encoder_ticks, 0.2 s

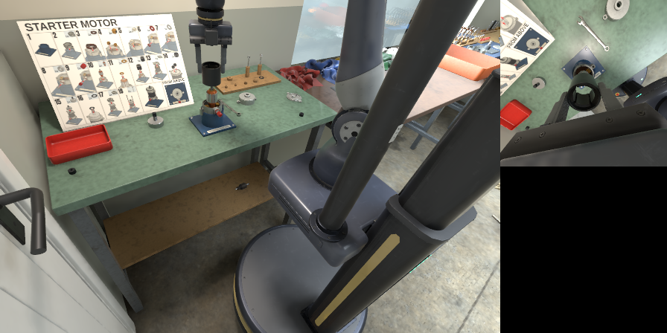R joints -29 25 80 0 76 50, 448 213 1042, -1 0 -100, -36 -93 0, 56. Torso joints 481. Base. Camera -227 519 1353, 59 -43 -69, -51 -85 9
1723,2330,2955,2051,2912,2616,56,481,0,0,2048

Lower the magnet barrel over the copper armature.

1725,2338,2972,2051,2888,2614,49,481,0,0,2048
